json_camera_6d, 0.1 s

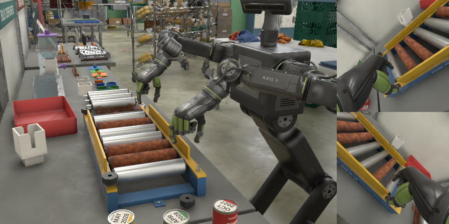R -79 -47 1366, -5 95 30, -85 11 -51, 33, tips 15 14 124, 14 80 125, 6 44 74, -10 40 66, -21 39 60. L 49 76 999, -7 95 30, 96 -1 28, 33, tips 15 -14 124, 15 -80 125, 6 -43 74, -10 -40 66, -21 -39 60. Base. Camera 1457, 0 -95 -32
{"right": {"position": [-0.079, -0.047, 1.366], "rotation": [0.520, 0.280, -0.807, -0.853, 0.112, -0.510], "gripper": 0.033, "thumb": [0.015, 0.014, 0.124], "index": [0.014, 0.080, 0.125], "middle": [0.006, 0.044, 0.074], "ring": [-0.010, 0.040, 0.066], "little": [-0.021, 0.039, 0.060]}, "left": {"position": [0.049, 0.076, 0.999], "rotation": [-0.269, -0.311, 0.911, 0.960, -0.013, 0.279], "gripper": 0.033, "thumb": [0.015, -0.014, 0.124], "index": [0.015, -0.080, 0.125], "middle": [0.006, -0.043, 0.074], "ring": [-0.010, -0.040, 0.066], "little": [-0.021, -0.039, 0.060]}, "base": [0.000, 0.000, 0.000]}

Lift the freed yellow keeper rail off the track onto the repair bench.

{"right": {"position": [-0.067, -0.021, 1.358], "rotation": [0.436, 0.293, -0.851, -0.898, 0.075, -0.434], "gripper": 0.034, "thumb": [0.015, 0.014, 0.124], "index": [0.014, 0.081, 0.125], "middle": [0.006, 0.044, 0.074], "ring": [-0.010, 0.040, 0.066], "little": [-0.021, 0.039, 0.059]}, "left": {"position": [0.049, 0.090, 1.024], "rotation": [-0.184, -0.321, 0.929, 0.979, 0.021, 0.201], "gripper": 0.033, "thumb": [0.015, -0.014, 0.124], "index": [0.015, -0.080, 0.126], "middle": [0.006, -0.043, 0.074], "ring": [-0.010, -0.040, 0.066], "little": [-0.021, -0.039, 0.060]}, "base": [0.000, 0.000, 0.000]}
